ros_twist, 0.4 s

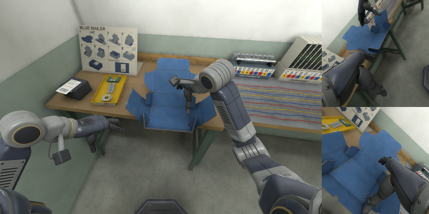R 511 -94 1000, 0 10 -99, 99 13 1, 96, tips 15 -31 111, 21 124 113, 4 124 114, -13 125 109, -29 120 89. L 349 200 959, 5 -8 -100, -69 72 -9, 96, tips 15 12 123, 24 -106 124, 6 -106 125, -10 -40 66, -21 -39 61. Base. Head 0 48. Camera 111 1 1404, 67 0 -74, 0 -100 0

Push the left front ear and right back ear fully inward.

right_twist: {linear: {x: 0.057, y: -0.047, z: -0.043}, angular: {x: -0.01, y: -0.11, z: -0.36}}
right_gripper: {position: 0.096}
right_thumb: {thumb_x: 0.000, thumb_y: 0.012, thumb_z: 0.005}
right_index: {index_x: 0.000, index_y: -0.035, index_z: 0.018}
right_middle: {middle_x: 0.000, middle_y: -0.034, middle_z: 0.017}
right_ring: {ring_x: 0.000, ring_y: -0.032, ring_z: 0.020}
right_little: {little_x: 0.001, little_y: -0.030, little_z: 0.022}
left_twist: {linear: {x: 0.047, y: -0.100, z: 0.028}, angular: {x: -0.02, y: 0.17, z: 0.31}}
left_gripper: {position: 0.096}
left_thumb: {thumb_x: 0.000, thumb_y: 0.000, thumb_z: 0.000}
left_index: {index_x: 0.000, index_y: 0.000, index_z: 0.000}
left_middle: {middle_x: 0.000, middle_y: 0.000, middle_z: 0.000}
left_ring: {ring_x: 0.000, ring_y: 0.000, ring_z: 0.000}
left_little: {little_x: 0.000, little_y: -0.001, little_z: -0.003}
cmd_vel: {linear: {x: 0.000, y: 0.000}, angular: {z: 0.000}}
head: {pan: 0.00, tilt: 0.00}
